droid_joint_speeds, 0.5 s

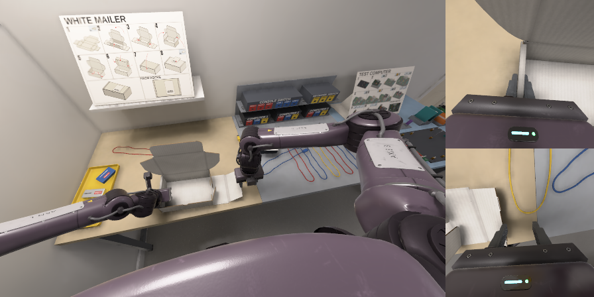R joints 78 44 -105 108 -76 -17 159, 391 -197 54, -1 -10 -99, -8 -99 10, 54. L joints 64 58 -109 114 -20 -48 112, 454 188 22, 55 -4 -83, -8 -100 -1, 9. Torso joints 833. Base. Camera 127 -20 688, 61 -14 -78, -22 -98 0

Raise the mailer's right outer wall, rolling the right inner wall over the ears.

[0.01, 0.26, 0.01, 0.11, 0.17, 0.05, -0.21, 0.49, 0.00, 0.00, 0.01, 0.01, -0.01, -0.01, 0.01, 0.92, -0.002, 0.000, 0.000, 0.002]
